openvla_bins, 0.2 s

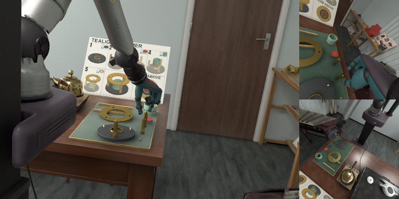R -16 36 1237, -7 95 32, 72 -17 67, 17, tips 15 25 125, 15 69 125, 7 43 74, -10 40 66, -21 39 59. Camera 1271, 11 -95 -28

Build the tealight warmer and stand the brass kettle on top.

128 131 129 128 128 128 44 128 128 128 128 128 128 128 128 128 128 128 128 128 128 128
